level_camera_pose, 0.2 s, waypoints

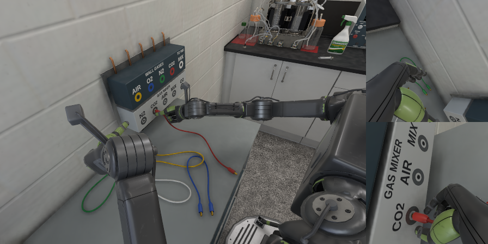R -131 550 681, -96 28 8, 24 58 78, 16, tips 17 24 125, 15 66 125, 6 43 76, -10 40 64, -22 39 59. L -206 352 336, -12 37 92, 77 -56 32, 96, tips 15 12 123, 21 -106 124, 4 -106 125, -13 -107 122, -28 -104 102. Base. Camera 694, -3 66 75, 100 4 0
R467637420404528508524558578016t500500500i500500500m500500500r500500500l500500500 L448588334488537592577444532096t500500500i500500500m500500500r500500500l500500500 B500500500

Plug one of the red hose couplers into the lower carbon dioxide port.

R468637420404527508523558578013t498503500m500500499r500500506l500500501 L448588334487536592576444532096
